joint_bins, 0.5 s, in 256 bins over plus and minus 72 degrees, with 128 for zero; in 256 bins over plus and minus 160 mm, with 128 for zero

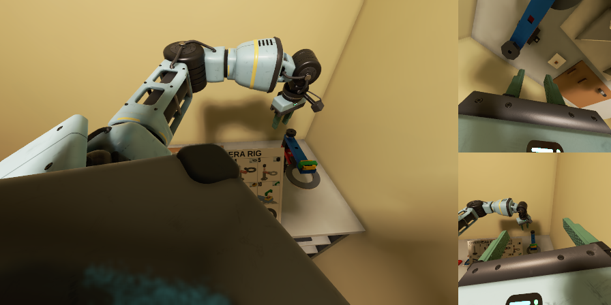R joints 87 33 -22 137 -111 69 22, 380 -63 1371, 52 85 -7, 84 -50 20, 110. L joints 129 51 -109 89 -90 90 -58, 547 387 1081, 10 21 -97, -99 5 -10, 41. Torso joints 474. Base. Head 57 43. Camera 112 69 1399, 39 61 -69, 84 -54 0

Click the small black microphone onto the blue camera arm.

128 128 128 128 128 128 128 255 131 168 128 157 123 132 150 94 128 128 128 128 128 128
